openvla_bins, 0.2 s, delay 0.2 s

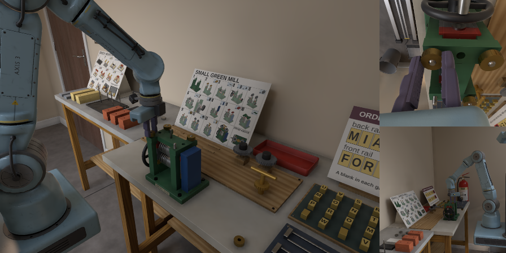R -117 10 781, 1 90 43, 50 -37 78, 24. Base. Camera 1369, -1 -91 -42

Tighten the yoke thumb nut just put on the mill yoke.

129 128 128 128 155 140 49 128 128 128
